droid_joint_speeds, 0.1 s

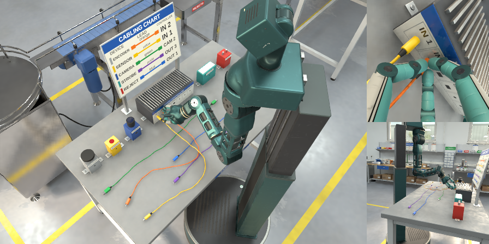R joints 53 -6 114 40 -91 34, 397 -251 60, 63 -47 -62, -27 -88 40, 4, tips 0 -9 150, 8 5 155, -11 6 151. Torso joints 711. Base. Camera 168 665 1311, 9 -57 -82, -99 -15 0

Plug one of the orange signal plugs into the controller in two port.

[-0.01, 0.01, 0.00, 0.00, 0.00, 0.01, 0.97, 0.000, 0.000, 0.000, 0.000, 0.000, 0.000, 0.000, 0.000, 0.000, 0.000, 0.000, 0.000, 0.00]
